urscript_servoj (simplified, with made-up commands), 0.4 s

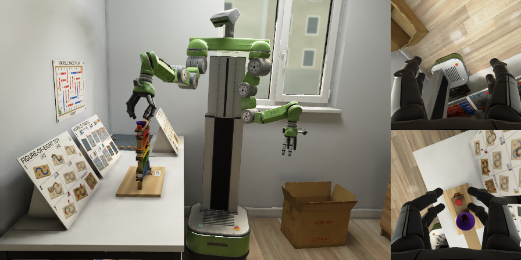R joints 15 56 36 16 35 -104 118, 760 -377 1128, 37 -7 -93, -18 -98 0, 46, tips 18 -32 147, 18 30 147, -18 32 147, -18 -32 147. L joints 51 -27 28 111 121 147 -134, 246 397 867, 0 0 -100, 91 -41 0, 126, tips 18 74 147, 18 -74 147, -18 -74 147, -18 74 147. Torso joints 767. Base. Camera 1960 -26 1350, -97 -9 -22, -10 99 4
right: servoj([0.2692, 0.9719, 0.6363, 0.2860, 0.6061, -1.8237, 2.0605])
right: rq_move(162)
right: set_thumb([0.018, -0.032, 0.147])
right: set_index([0.018, 0.030, 0.147])
right: set_middle([-0.018, 0.032, 0.147])
right: set_ring([-0.018, -0.032, 0.147])
left: servoj([0.8849, -0.4766, 0.4951, 1.9419, 2.1069, 2.5644, -2.3371])
left: rq_move(0)
left: set_thumb([0.018, 0.074, 0.147])
left: set_index([0.018, -0.074, 0.147])
left: set_middle([-0.018, -0.074, 0.147])
left: set_ring([-0.018, 0.074, 0.147])
set_torso([0.767])
set_base([0.000, 0.000, 0.0000])

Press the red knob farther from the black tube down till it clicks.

right: servoj([0.1713, 0.9716, 0.7479, 0.2832, 0.5797, -1.9851, 2.4071])
right: rq_move(150)
right: set_thumb([0.018, -0.034, 0.147])
right: set_index([0.018, 0.034, 0.147])
right: set_middle([-0.018, 0.034, 0.147])
right: set_ring([-0.018, -0.034, 0.147])
left: servoj([0.8834, -0.4721, 0.4840, 1.9426, 2.1172, 2.5517, -2.3256])
set_torso([0.769])
set_base([0.000, 0.000, -0.0002])
